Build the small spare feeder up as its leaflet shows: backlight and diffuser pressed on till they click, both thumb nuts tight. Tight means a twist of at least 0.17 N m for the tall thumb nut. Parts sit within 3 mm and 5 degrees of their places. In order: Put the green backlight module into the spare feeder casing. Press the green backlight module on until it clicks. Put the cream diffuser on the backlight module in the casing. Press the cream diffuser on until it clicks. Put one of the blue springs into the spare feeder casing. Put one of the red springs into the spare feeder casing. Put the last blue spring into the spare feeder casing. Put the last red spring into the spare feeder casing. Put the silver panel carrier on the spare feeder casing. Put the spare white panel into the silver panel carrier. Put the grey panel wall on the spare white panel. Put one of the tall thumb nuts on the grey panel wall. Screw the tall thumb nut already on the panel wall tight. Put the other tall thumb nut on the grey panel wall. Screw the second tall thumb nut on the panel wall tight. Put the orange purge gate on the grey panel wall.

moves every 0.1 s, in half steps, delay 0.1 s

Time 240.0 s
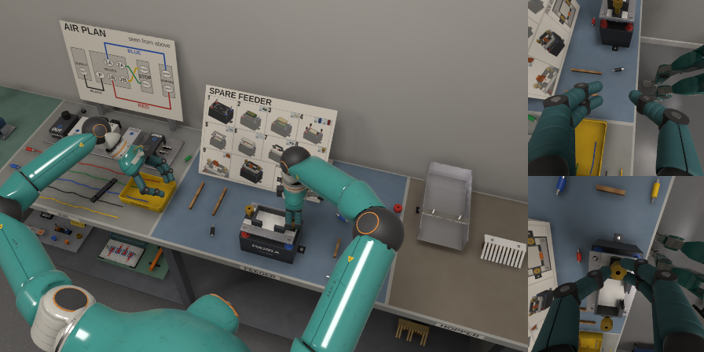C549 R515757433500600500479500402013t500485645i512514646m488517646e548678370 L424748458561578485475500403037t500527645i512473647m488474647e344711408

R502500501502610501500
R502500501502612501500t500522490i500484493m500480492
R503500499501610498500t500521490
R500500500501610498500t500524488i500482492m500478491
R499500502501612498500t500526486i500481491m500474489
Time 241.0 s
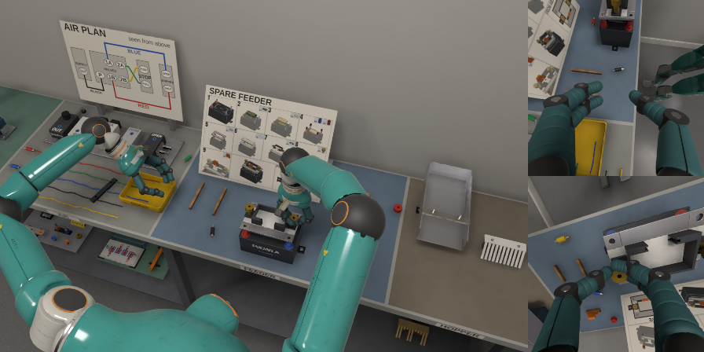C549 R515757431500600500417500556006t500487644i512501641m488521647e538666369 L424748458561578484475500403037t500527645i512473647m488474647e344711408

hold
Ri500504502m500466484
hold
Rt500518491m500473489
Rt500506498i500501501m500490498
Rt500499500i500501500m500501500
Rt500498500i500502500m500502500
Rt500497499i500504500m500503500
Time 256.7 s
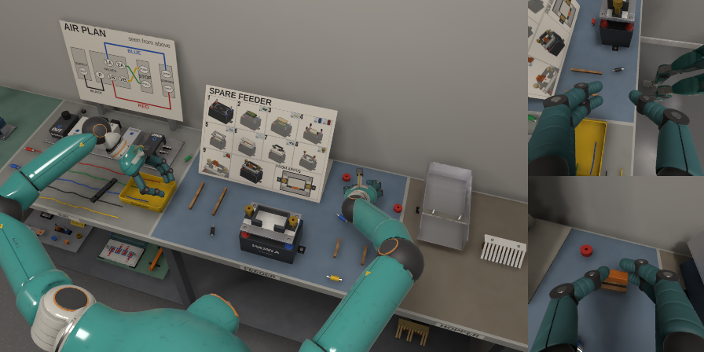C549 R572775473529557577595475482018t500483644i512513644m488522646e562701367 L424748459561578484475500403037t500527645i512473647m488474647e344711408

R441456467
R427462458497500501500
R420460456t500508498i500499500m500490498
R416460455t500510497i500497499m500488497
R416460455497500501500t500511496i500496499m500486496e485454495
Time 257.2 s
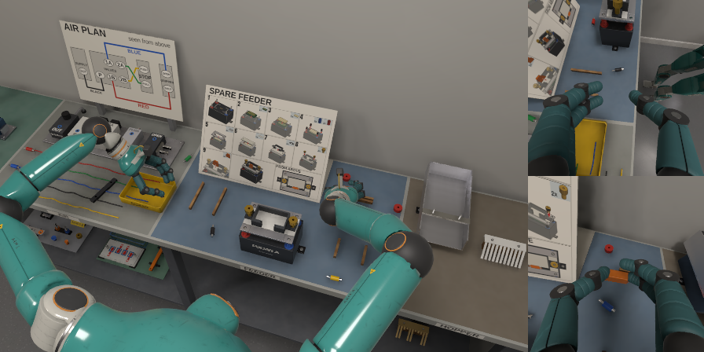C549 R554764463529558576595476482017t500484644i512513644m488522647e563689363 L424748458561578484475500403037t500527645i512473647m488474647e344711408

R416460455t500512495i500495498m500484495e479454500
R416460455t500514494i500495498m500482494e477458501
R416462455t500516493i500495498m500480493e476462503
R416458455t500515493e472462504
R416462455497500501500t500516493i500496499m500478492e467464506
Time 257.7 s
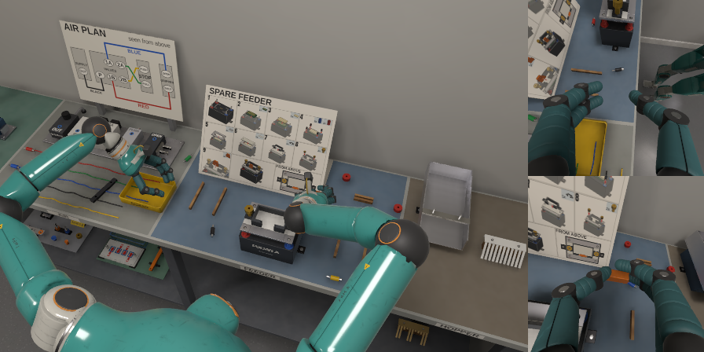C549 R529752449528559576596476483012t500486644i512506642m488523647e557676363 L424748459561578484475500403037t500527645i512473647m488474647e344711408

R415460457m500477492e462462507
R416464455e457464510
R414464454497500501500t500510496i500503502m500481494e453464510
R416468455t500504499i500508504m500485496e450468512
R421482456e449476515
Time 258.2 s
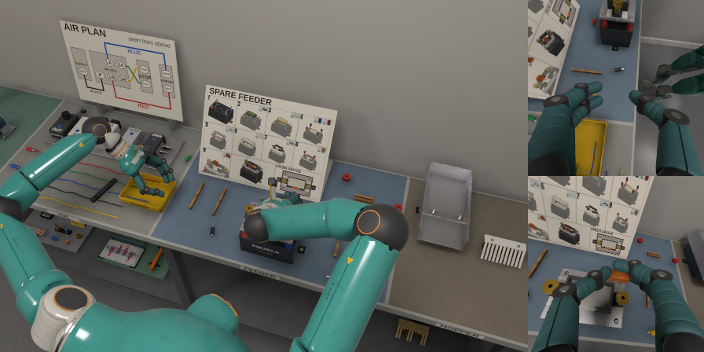C549 R505742437528560575596477483012t500485644i512506643m488523647e545666365 L424748458561578484475500403037t500527645i512473647m488474647e344711408

R441506469m500486496
R464532480i500502500
R483540493m500488497
R496534499
R500516500
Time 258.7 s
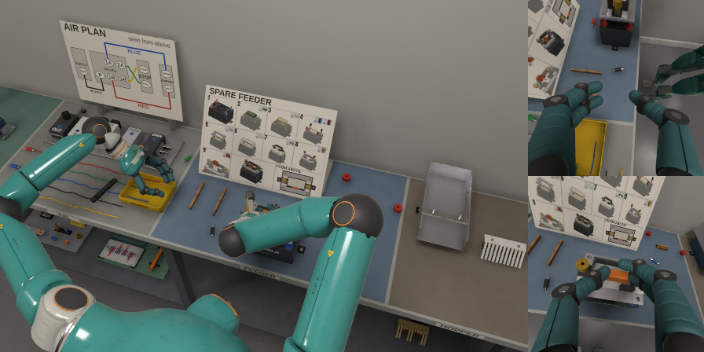C549 R496747432528560575596477483016t500484645i512511644m488522647e538668370 L424748459561578484475500403037t500527645i512473647m488474647e344711408

hold
R500500500
hold
hold
hold
R496502499498500499500
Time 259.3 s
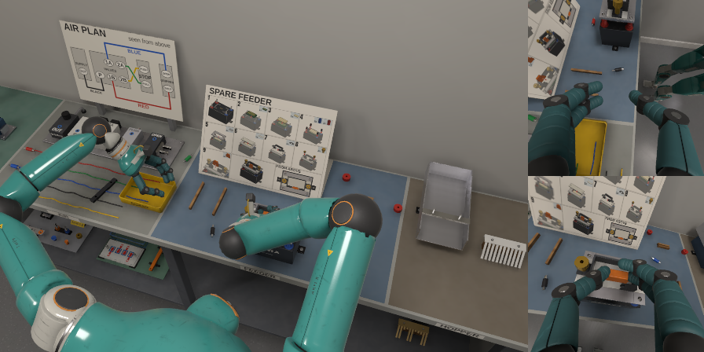C549 R496749432528560575596477483016t500484645i512511644m488522647e538670371 L424748459561578485475500403037t500527645i512473647m488474647e344711408

R494504498496502499500
R496506499
R498506499
R500510500
R500510500
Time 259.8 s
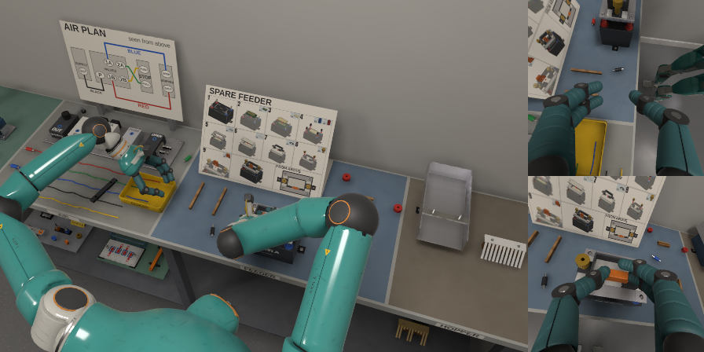C549 R496750432529561574596476483016t500484645i512511644m488522647e536670372 L424748459561578485475500403037t500527645i512473647m488474647e344711408

R500510500
R500510500
hold
Rt500508497i500499500m500486496
Rt500510496i500498499m500485495
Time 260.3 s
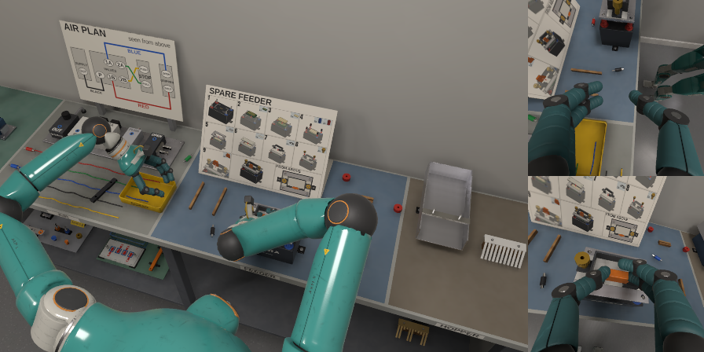C549 R496752432529561574596476482015t500484645i512511644m488522648e536671373 L424748458561578485475500403037t500527645i512473647m488474647e344711408

Rt500512495i500496498m500483494
R500506500t500514494i500494498m500480493
R500512500t500516493i500494498m500478492
R501520498t500516493i500495498m500477491
R501526498t500514494m500475491
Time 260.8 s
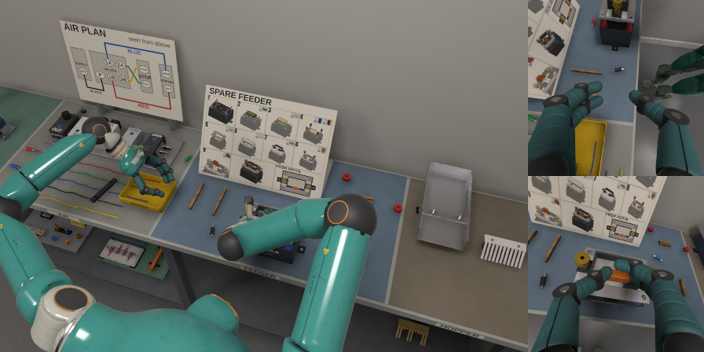C549 R495752432529560575596477482009t500488643i512504642m488525648e536672374 L424748458561578485475500403037t500527645i512473647m488474647e344711408

R501530496t500511495m500474490
R503530497t500513494m500476492
hold
hold
hold
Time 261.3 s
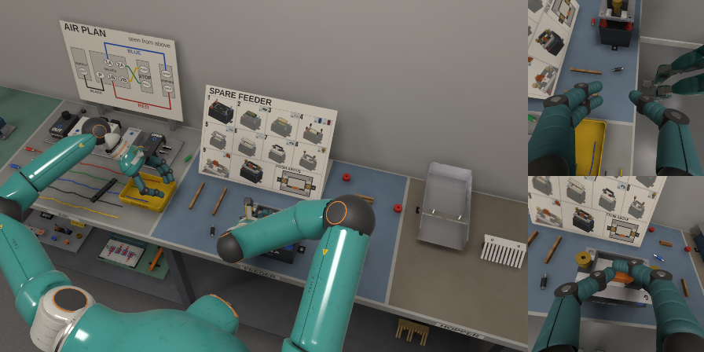C549 R495753432529560575596477481007t500492641i512503641m488529648e536673374 L424749458561578484475500403037t500527645i512473647m488474647e344711408

R505514497
R506504495e497490495
R505492497
R503482499
R500476500
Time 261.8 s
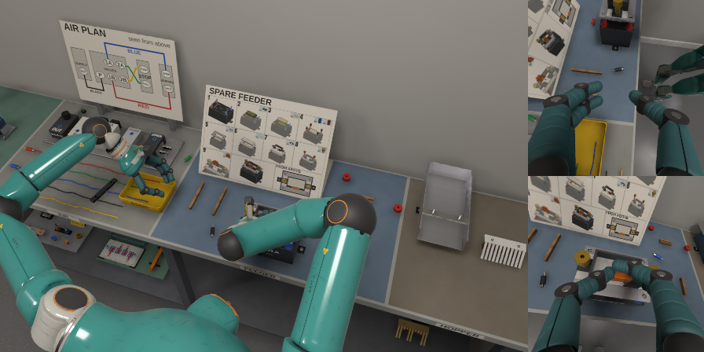C549 R496752432529561574596477482007t500491642i512503641m488528648e536671373 L424749459561578484475500403037t500527645i512473647m488474647e344711408

R500480500t500507497i500504502m500480495
R500488500t500501500i500508504m500484497
hold
Rt500504499i500505502m500486497
Rt500506497m500489497
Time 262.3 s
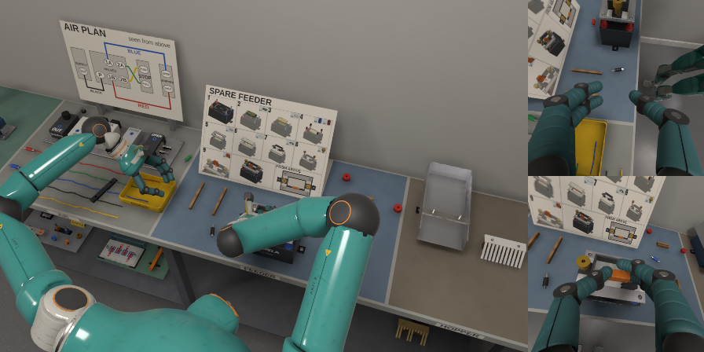C549 R496748432529561574596476483014t500486644i512510645m488525648e536669371 L424748459561578485475500403037t500527645i512473647m488474647e344711408

Ri500502500m500490497
Rt500506497
R500504500
Rt500507497i500499500
Rt500508497
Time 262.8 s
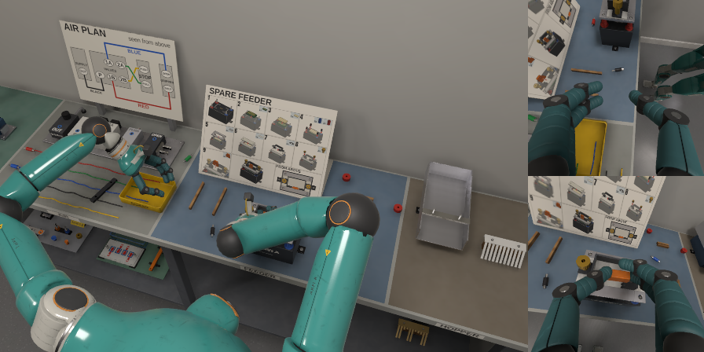C549 R496749432529561574596476483015t500486644i512512645m488525648e536669371 L424748458561578485475500403037t500527645i512473647m488474647e344711408

R500502500
Rt500508497
hold
R499502502499502504500
R497506503500504508500
R497508501501504511500
R498508499
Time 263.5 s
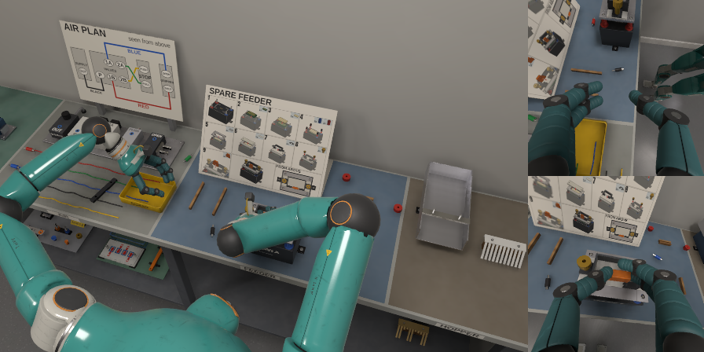C549 R495750432528562573596480481014t500487643i512511644m488526648e537670372 L424748458561578485475500403037t500527645i512473647m488474647e344711408

R498508499
R498510499
R500512500
R500512500
R500508500
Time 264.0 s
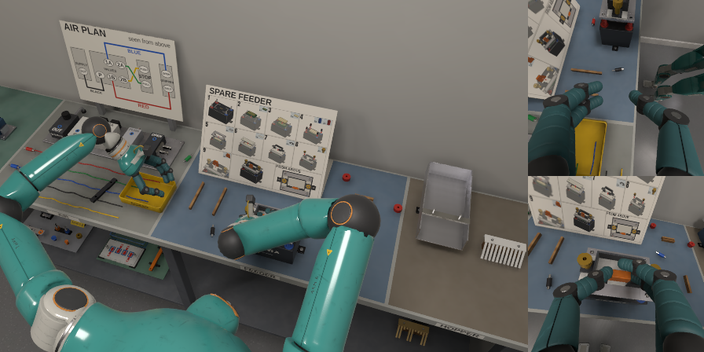C549 R495752432527563573596482480014t500487643i512511644m488526648e537672373 L424748458561578485475500403037t500527645i512473647m488474647e344711408

Rt500508496m500488497
Rt500510496i500498499m500485497
Rt500512494i500496498m500483496
Rt500513494i500494498m500481495
R502508501t500514492i500494497m500477493
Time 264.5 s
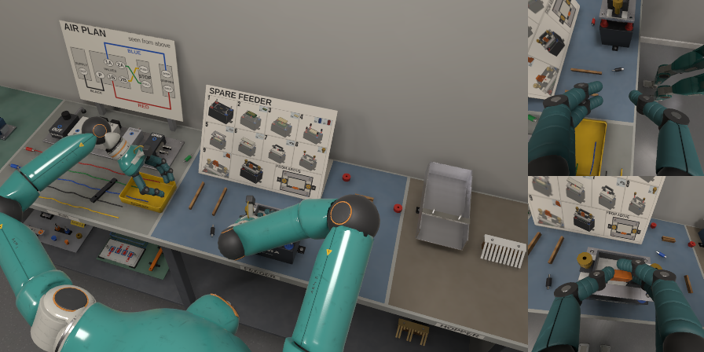C549 R495752432527563573596482480011t500490642i512508643m488527649e537672373 L424748458561578484475500403037t500527645i512473647m488474647e344711408

R502516501t500514493
R500522500t500512494i500498499
R501526498t500510496
R503528497t500509496m500473492
Rt500507498i500499500m500472491
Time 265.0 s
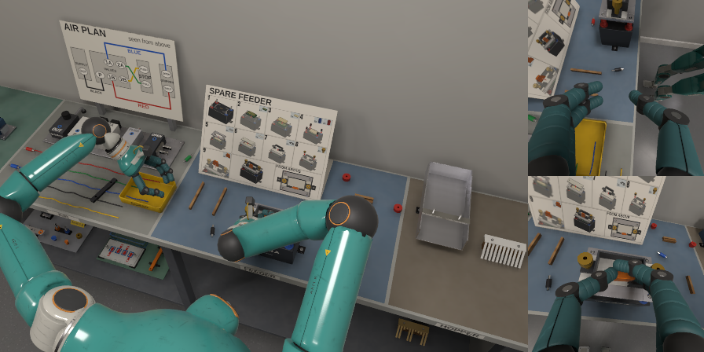C549 R495753432527561574596482480006t500494639i512504642m488530649e537674374 L424748458561578484475500403037t500527645i512473647m488474647e344711408

hold
R504526499t500507498i500498499m500471491
hold
R504520499
R505508497
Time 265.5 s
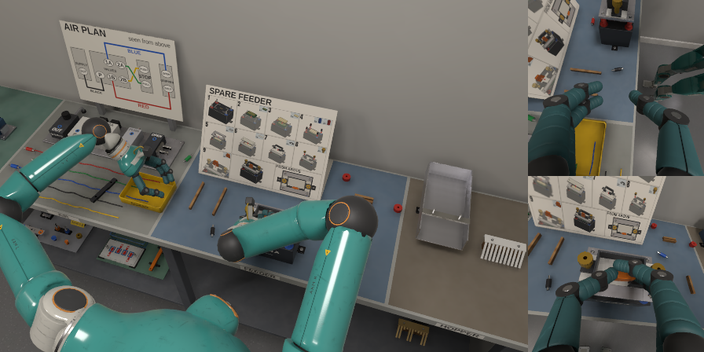C549 R495753432527561574596482480006t500495639i512504642m488530649e537674374 L424749458561578484475500403037t500527645i512473647m488474647e344711408

R504498499e500488494
R504488501
R502480501i500499500m500473492
R501476498t500507496i500502501m500478493
R501484498t500502499i500507503m500484496
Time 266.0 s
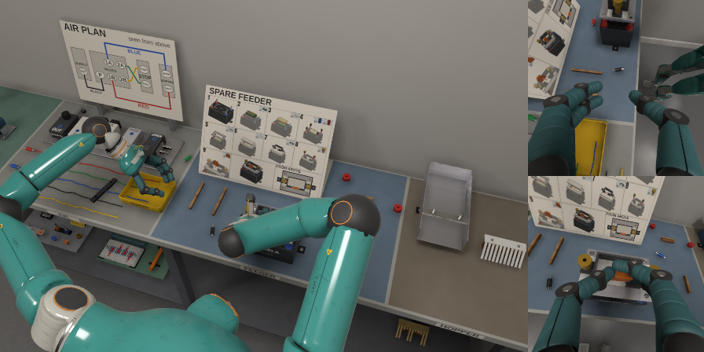C549 R495750432527563573596482480007t500491642i512503641m488528649e537671372 L424748459561578485475500403037t500527645i512473647m488474647e344711408

R499494502t500499501i500510504m500487497
Rt500501500i500508503m500488497
Rt500504498i500504501
hold
R501504498
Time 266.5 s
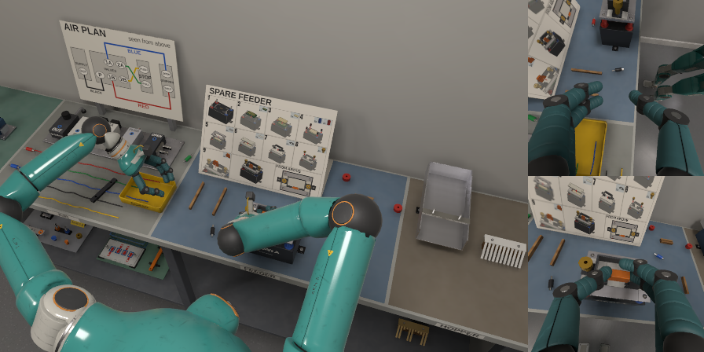C549 R495749432527563573596482480015t500486644i512512645m488525648e538670371 L424748459561578485475500403037t500527645i512473647m488474647e344711408

R501506498499498502500t500508497i500499500
R503508499i500498500
R502508501t500509496
R500510500
R500512500
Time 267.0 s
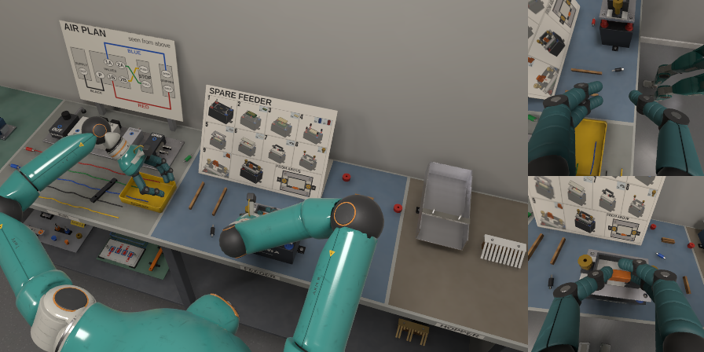C549 R495750432526563573597482481013t500488643i512511645m488526648e538671372 L424748458561578485475500403037t500527645i512473647m488474647e344711408

R500512500m500489498
R500512500
R500508500
hold
Rt500508496i500499499m500487497
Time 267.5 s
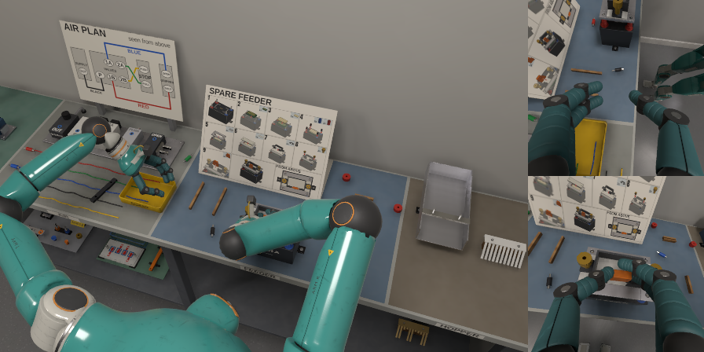C549 R495752432526563573597482481013t500489643i512510645m488527649e538672373 L424748458561578485475500403037t500527645i512473647m488474647e344711408

Rt500510496i500497499m500485497
Rt500511495i500496499m500484496
R500508500t500514493i500494498m500480495
R500516500t500514493i500495498m500478494
R500522500t500512494
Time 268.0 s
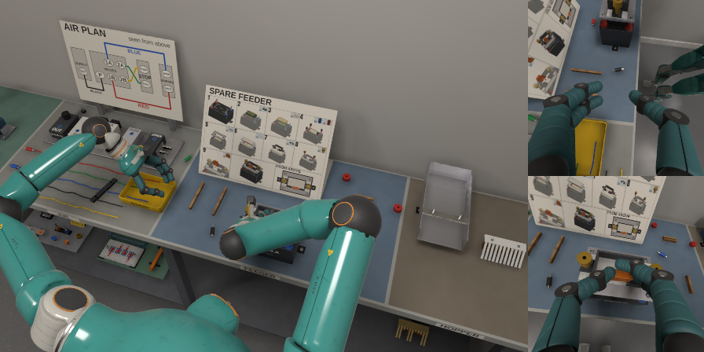C549 R495753432526562574597483481007t500492641i512505643m488529649e538673373 L424748458561578485475500403037t500527645i512473647m488474647e344711408

R503526499t500509496i500499500
R503528499t500507497i500501500m500477494
R503528499t500503500m500475493
Ri500501500
Rt500504500i500499500m500473492
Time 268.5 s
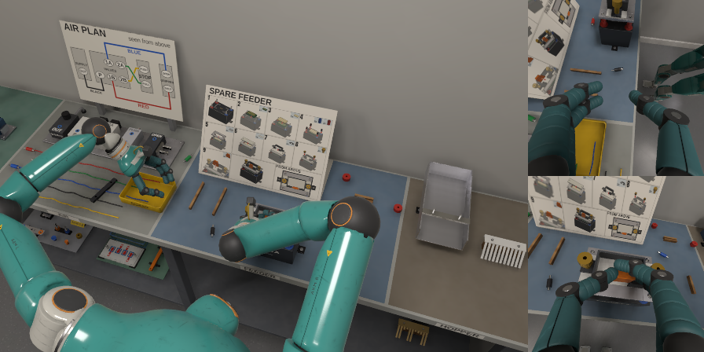C549 R495753432526561574597483480006t500495640i512505642m488531649e538674373 L424749458561578484475500403037t500527645i512473647m488474647e344711408

Rt500505499m500472492
R503522499
R503512499
R503502499t500504499m500473492
R503492499t500503499i500501500m500474492e498484493
R502484501t500503499m500477493
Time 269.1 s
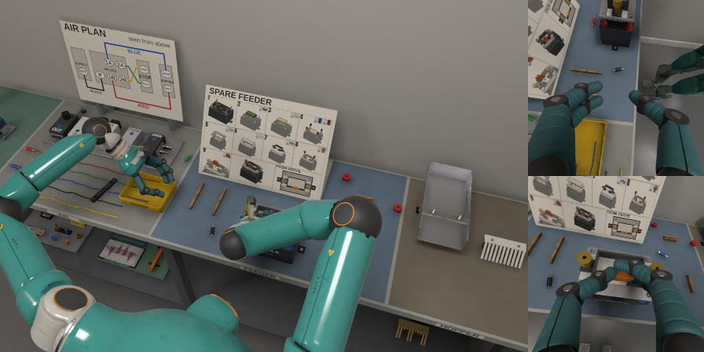C549 R495753432526563573597483481007t500492642i512505643m488529649e538673373 L424749459561578484475500403037t500527645i512473647m488474647e344711408

R500480500t500503499i500504501m500483495
R500484500t500501500i500506502m500488497
R500494500t500503499i500506502
hold
Rt500506498i500501501
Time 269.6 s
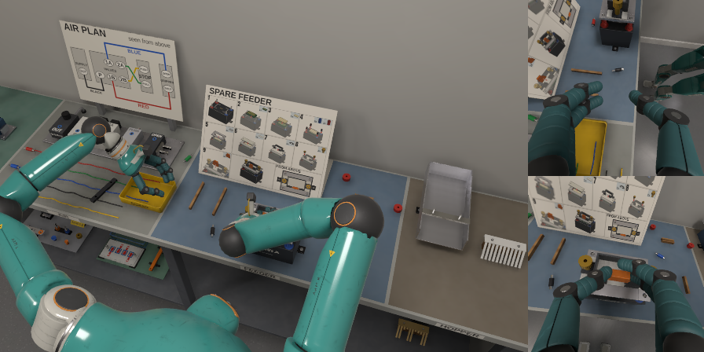C549 R495749432526563573597482481015t500486644i512511645m488525648e538670371 L424748459561578485475500403037t500527645i512473647m488474647e344711408

Rt500507497
R499502502497500495500i500499500
R499506502496502486500
R499508502496504486500m500490498
R497510501498502493500
R500510500
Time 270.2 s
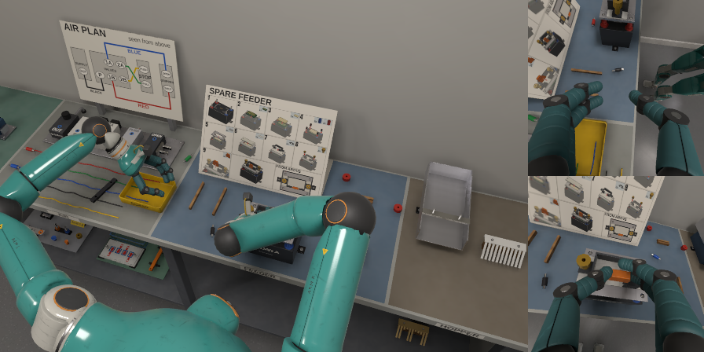C549 R495750432531562572595475481014t500487644i512511645m488526648e534670373 L424748458561578485475500403037t500527645i512473647m488474647e344711408

R501510498
R500508500
R500506500
R500504500
hold
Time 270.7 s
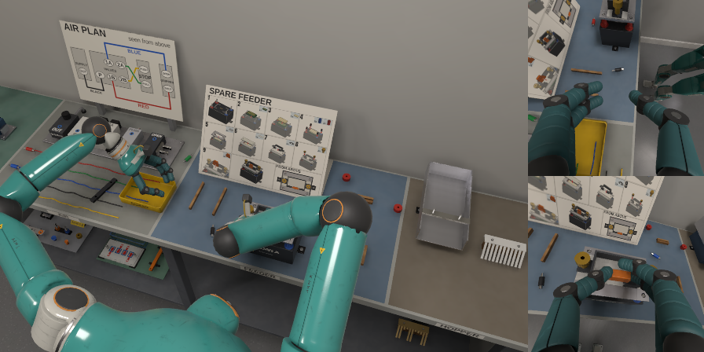C549 R495752432532562572595475480014t500487644i512511645m488526649e534671374 L424748458561578485475500403037t500527645i512473647m488474647e344711408

hold
R500512500
R498520499
R498522499
R498520499
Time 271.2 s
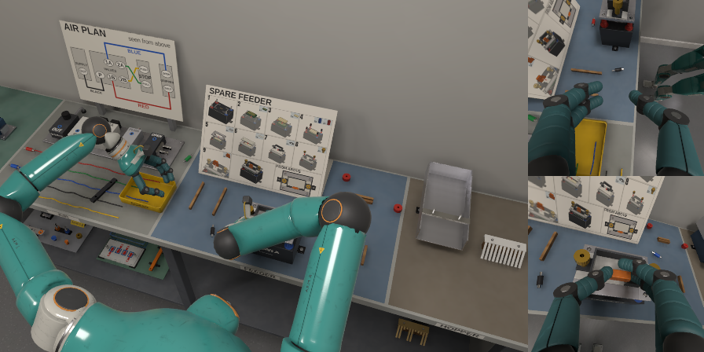C549 R495755432532562572595475480014t500487644i512511645m488526649e533673375 L424748458561578485475500403037t500527645i512473647m488474647e344711408

hold
R500504500
hold
hold
R500504500
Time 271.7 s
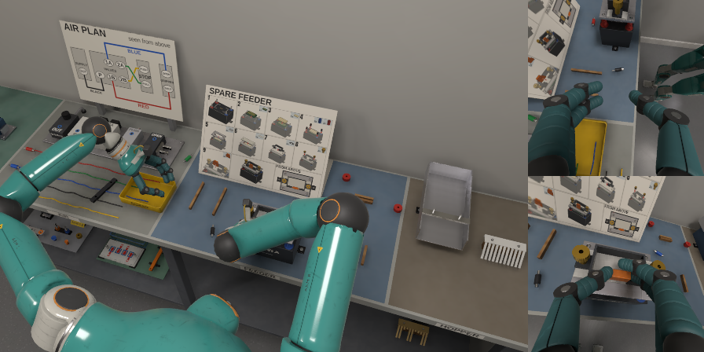C549 R495757432532562572595475480014t500487644i512511645m488526649e533674376 L424748458561578485475500403037t500527645i512473647m488474647e344711408

hold
R500504500
R500504500
hold
hold
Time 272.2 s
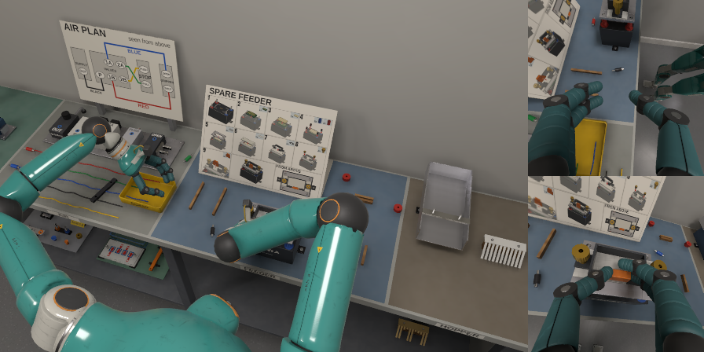C549 R495757432532562572595475480014t500487644i512511645m488526649e533675376 L424748458561578485475500403037t500527645i512473647m488474647e344711408

R500500500t500505498m500492498
Rt500502500m500497500
Rt500499500i500501500m500501500
R500498500t500498500i500502500m500502500
Rt500496500i500504500m500503499
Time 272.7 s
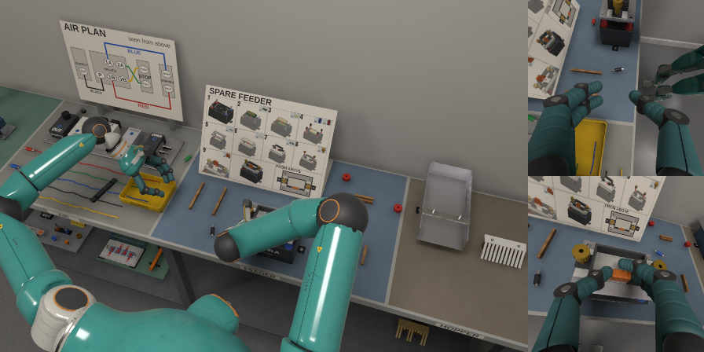C549 R495757432532562572595475480015t500487644i512511645m488528649e533675376 L424748458561578485475500403037t500527645i512473647m488474647e344711408

R500496500t500495500i500505500m500504499
R500490500t500485501i500516501m500509499
R500486500t500477501i500523501m500515498
R500480500t500476501i500525501m500515498
R500474500m500508499e498478487
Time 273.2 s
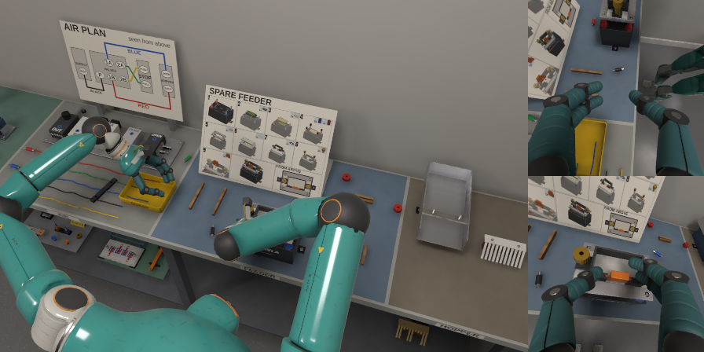C549 R495755432532562571595475480049t500468645i512529646m488539647e533673375 L424748458561578485475500403037t500527645i512473647m488474647e344711408

R503466499m500502499
R508458496i500504500m500499500
R524456484
R541452475
R552450468
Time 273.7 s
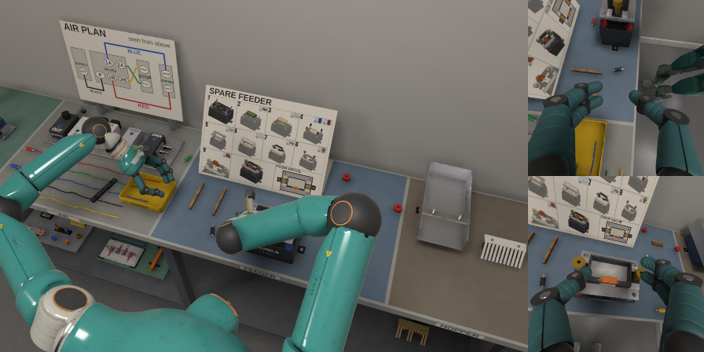C549 R500743429531562572595475480069t500456645i512542646m488543646e540665367 L424748459561578484475500403037t500527645i512473647m488474647e344711408

R557450465
R552454468e549470438
R544462472
R536470480
R526476485
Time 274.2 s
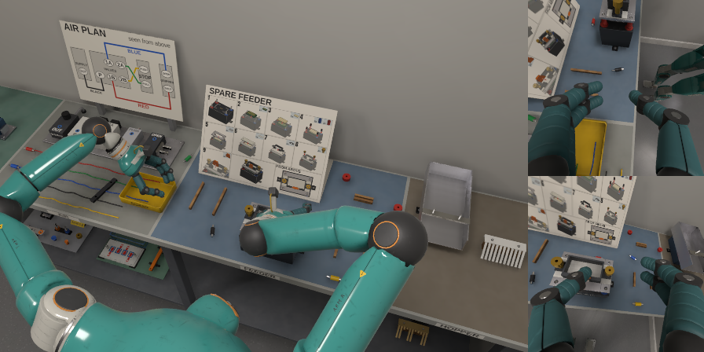C549 R513731421531562572595475481069t500456645i512542646m488543647e553658352 L424748458561578485475500403037t500527645i512473647m488474647e344711408

R513488492
hold
hold
hold
hold
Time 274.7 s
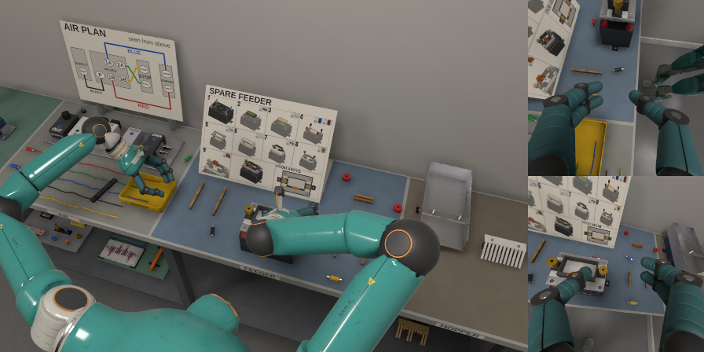C549 R514730420531562572595475480069t500456645i512542646m488543647e554658349 L424748459561578485475500403037t500527645i512473647m488474647e344711408

hold
R502498501
hold
hold
hold
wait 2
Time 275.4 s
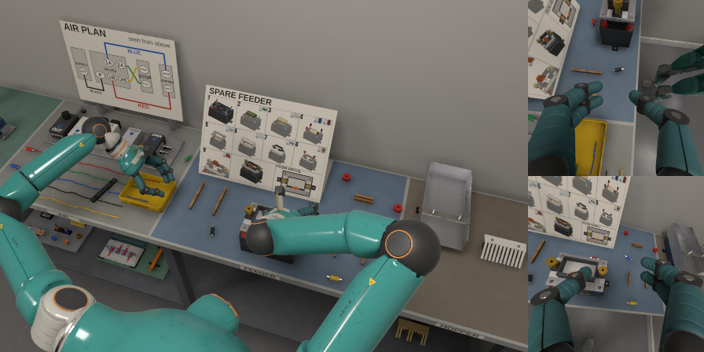C549 R515730420531562572595475480069t500456645i512542646m488543647e554658349 L424748458561578485475500403037t500527645i512473647m488474647e344711408

hold
hold
hold
hold
